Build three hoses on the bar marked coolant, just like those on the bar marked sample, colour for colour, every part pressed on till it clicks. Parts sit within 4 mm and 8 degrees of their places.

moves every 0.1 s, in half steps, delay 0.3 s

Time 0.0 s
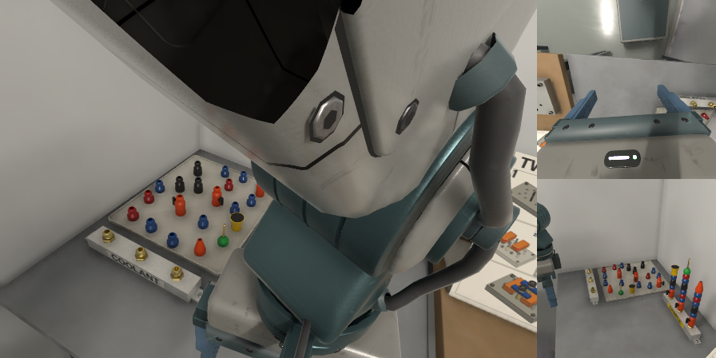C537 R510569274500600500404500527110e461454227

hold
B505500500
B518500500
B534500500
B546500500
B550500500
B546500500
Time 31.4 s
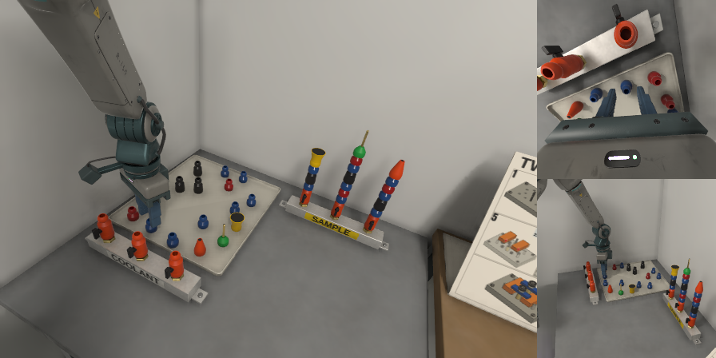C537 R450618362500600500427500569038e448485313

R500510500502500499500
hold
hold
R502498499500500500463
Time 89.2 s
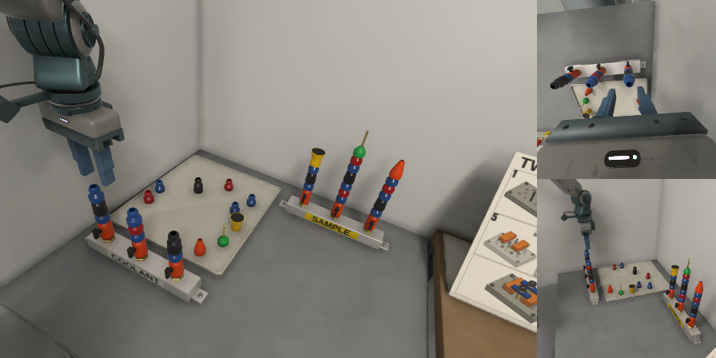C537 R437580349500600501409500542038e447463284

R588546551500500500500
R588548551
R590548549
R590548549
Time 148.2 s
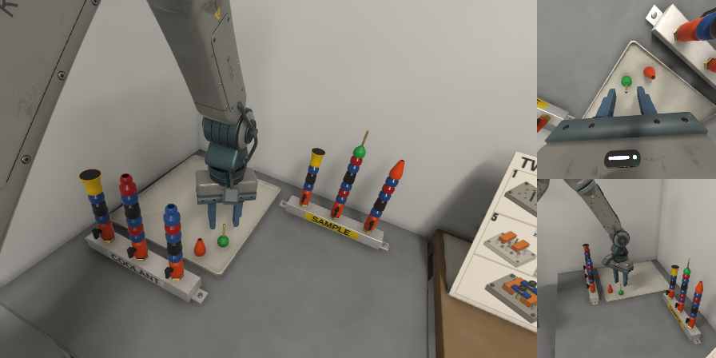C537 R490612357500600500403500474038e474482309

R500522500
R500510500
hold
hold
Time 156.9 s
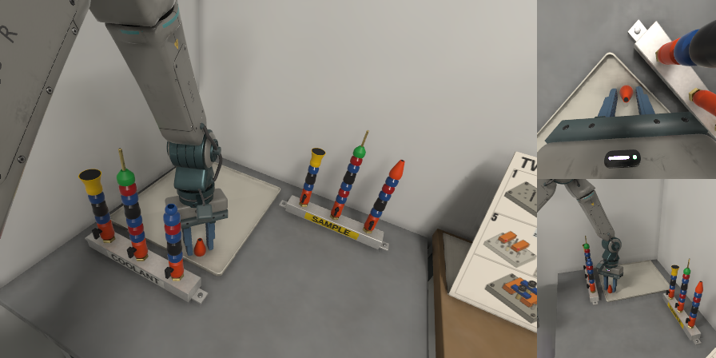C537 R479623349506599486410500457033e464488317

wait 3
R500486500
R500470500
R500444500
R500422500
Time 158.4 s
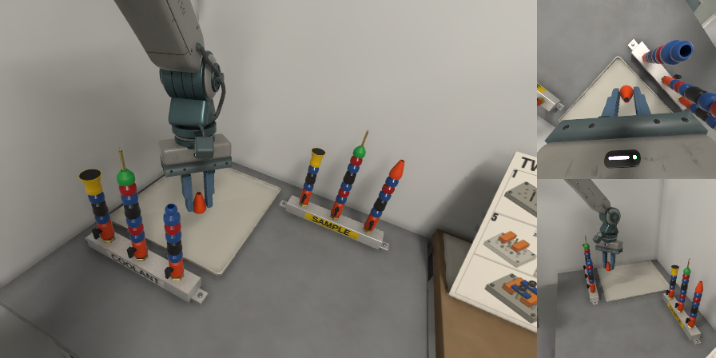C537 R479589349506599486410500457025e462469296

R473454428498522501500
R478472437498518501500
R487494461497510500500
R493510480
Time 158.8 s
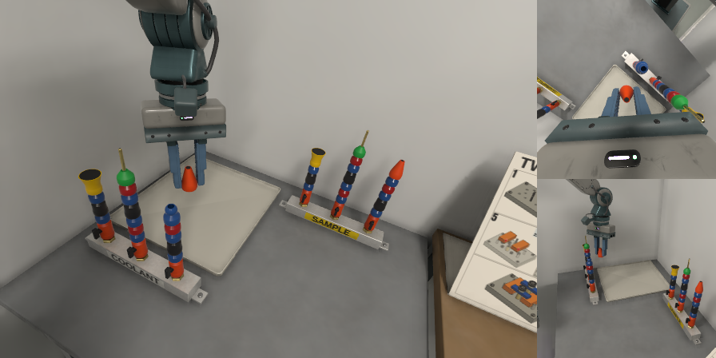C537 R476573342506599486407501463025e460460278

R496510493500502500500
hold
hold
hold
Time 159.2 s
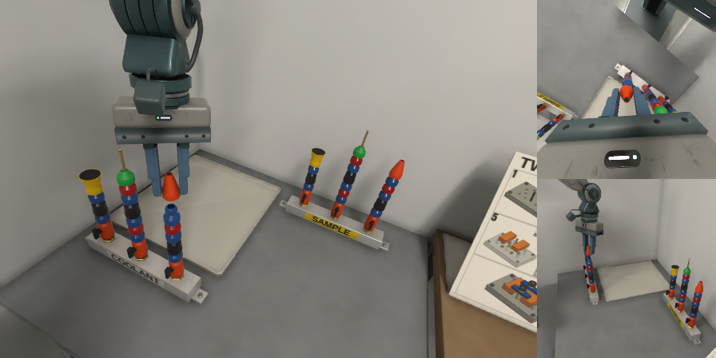C537 R472568330504599485404500473025e459457270

hold
hold
R502510499
R500520500
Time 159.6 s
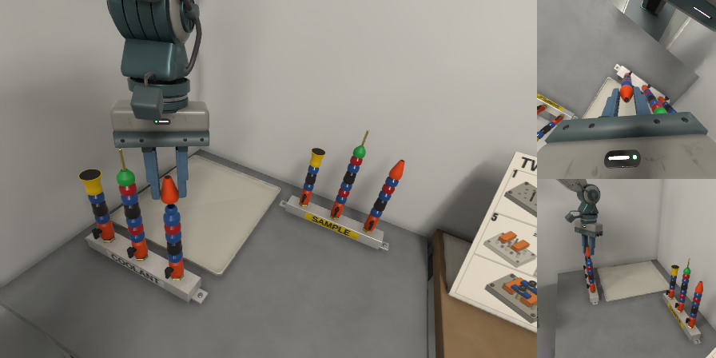C537 R472569330504599485403500474025e459457270

R501524502
R500522500
R502518499
R500516500
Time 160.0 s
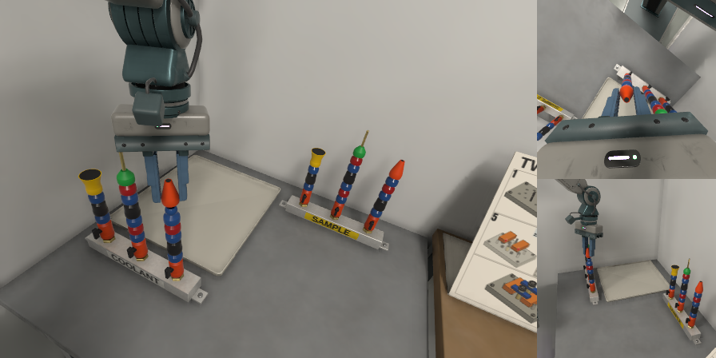C537 R472571330504599485403500474025e459457271

R500514500
R500512500
hold
hold
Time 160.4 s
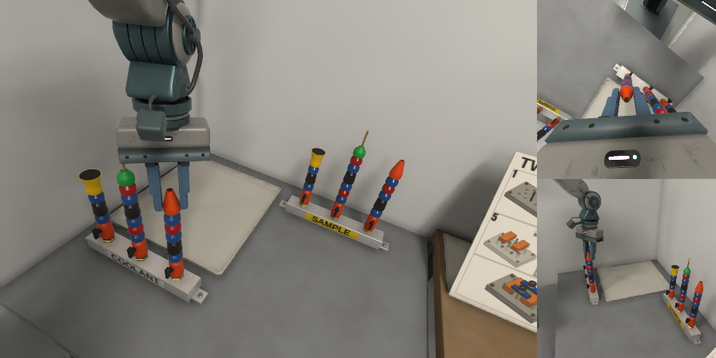C537 R473575330504599485403500474025e459458274

R500506500500500500515
R502502499
hold
R500494500
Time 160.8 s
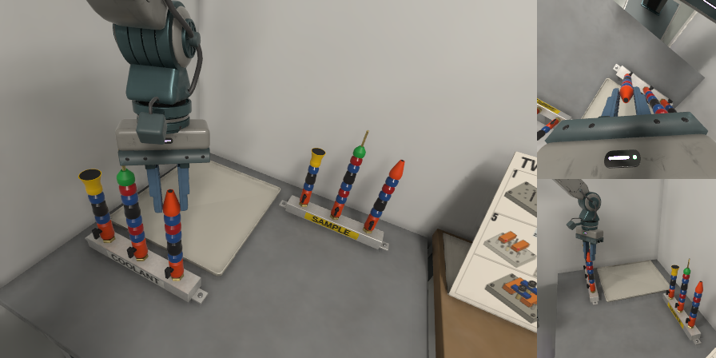C537 R472576330504599485403500474025e459458274

R500486500
R500476500
R497456497
R489438493500502500500
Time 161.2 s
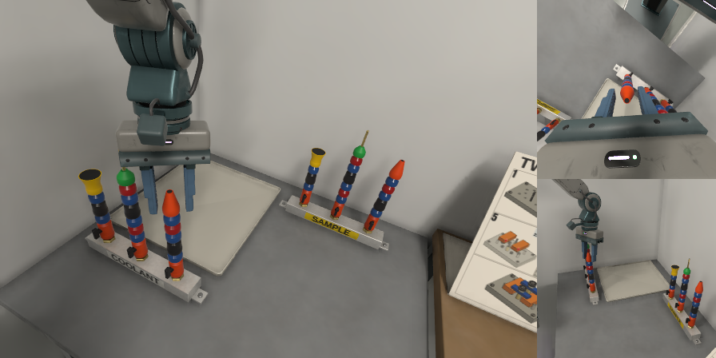C537 R473576330504599485403500474040e459458274

R470430481504518502500
R453430467510538502540
R444438459516554500540
R442450460518562500540
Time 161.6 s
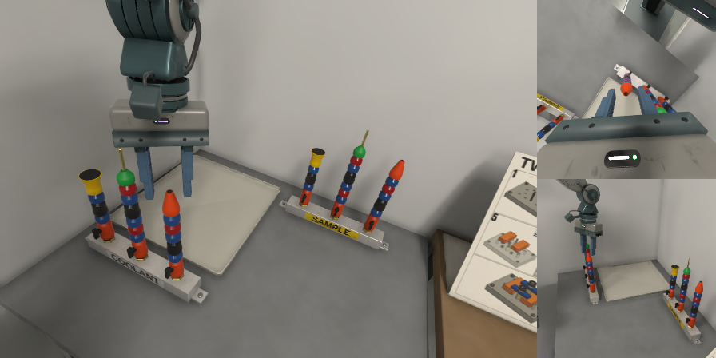C537 R472567329504599485403500474040e459456267

R449460465514554501530
R460466471510538499500
R472476479504520499500
R481486487
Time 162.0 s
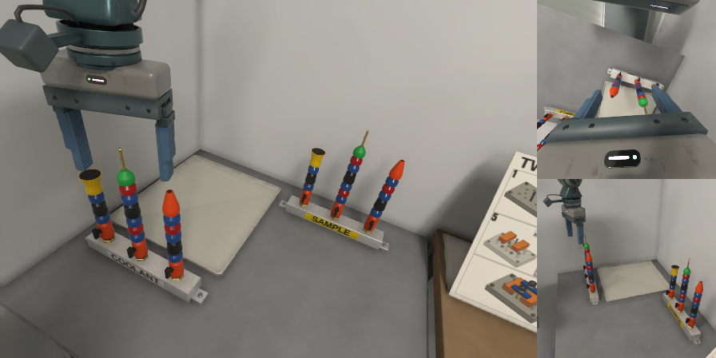C537 R460553321500600496401501511090e459453246

R490494495
hold
hold
hold
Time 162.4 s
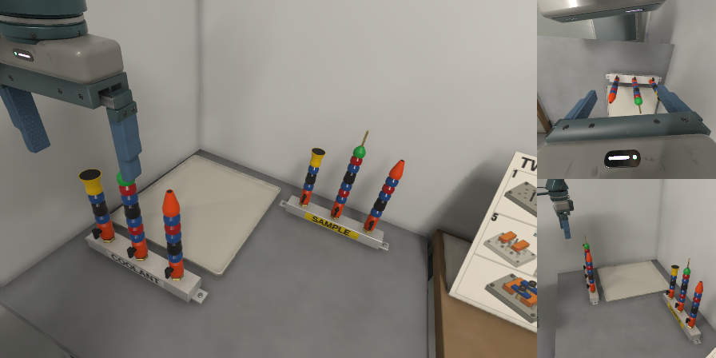C537 R454548316500600500404500529110e459453236

hold
hold
hold
hold
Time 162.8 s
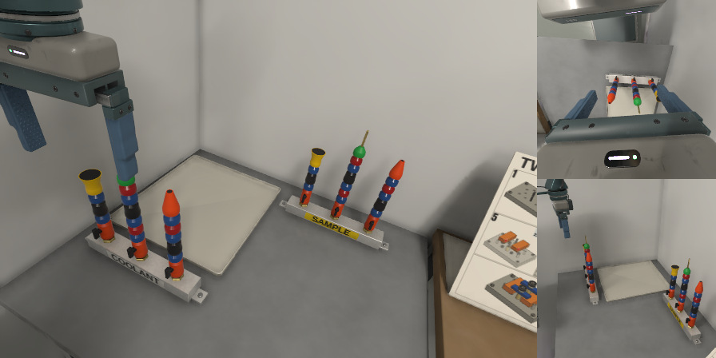C537 R453548316500600500404500528110e459453236

hold
hold
hold
hold
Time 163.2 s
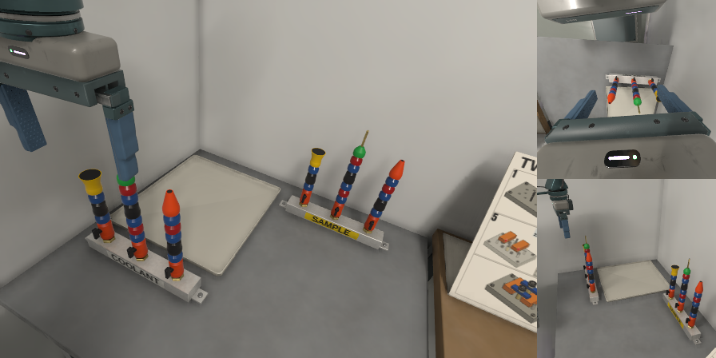C537 R453548316500600500404500528110e459453236

done
